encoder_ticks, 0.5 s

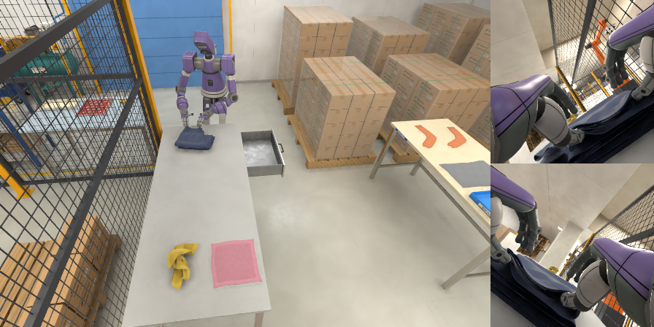R joints 8 29 -27 86 33 21 -8, 478 -147 873, 77 29 -57, 54 20 82, 27, tips 15 26 124, 21 68 125, 4 68 125, -13 69 122. L joints 20 12 -57 81 -91 -46 110, 466 -34 873, 80 -14 -58, -57 10 -82, 29, tips 15 -25 124, 21 -69 125, 4 -69 125, -13 -69 122. Torso joints 524. Base. Camera 2435 645 2262, -73 -9 -68, -12 99 1
2141,2374,1736,3031,2425,2287,1962,27,15,26,124,21,68,125,4,68,125,-13,69,122,2277,2182,1399,2973,1008,1526,3304,29,15,-25,124,21,-69,125,4,-69,125,-13,-69,122,524,0,0,2048

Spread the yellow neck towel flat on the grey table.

2093,2387,1754,3072,2426,2291,1954,41,15,19,124,21,75,125,4,75,125,-13,76,122,2254,2204,1381,3014,1015,1502,3289,41,15,-19,124,21,-75,125,4,-75,125,-13,-75,122,524,0,0,2048
